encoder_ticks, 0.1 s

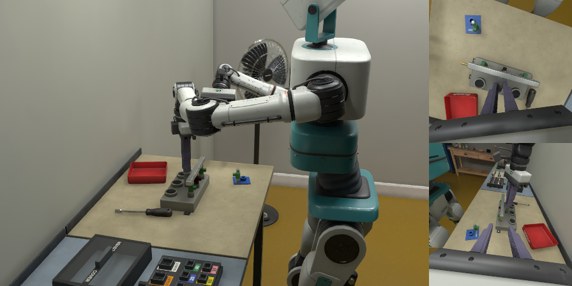R joints 17 42 1 94 -82 99 -70, 432 -239 950, 3 82 -57, 100 -4 0, 44. L joints 79 6 -88 76 -101 88 -87, 476 -21 885, 0 0 -100, -39 92 0, 14. Torso joints 392. Base. Camera 91 1486 1588, 17 -91 -37, -98 -19 0
2246,2521,2063,3122,1117,3170,1253,44,2945,2118,1047,2912,901,3050,1058,14,392,0,0,2048

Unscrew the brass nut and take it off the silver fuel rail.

2246,2521,2063,3122,1117,3170,1253,44,2958,2117,1029,2911,917,3038,730,14,392,0,0,2048
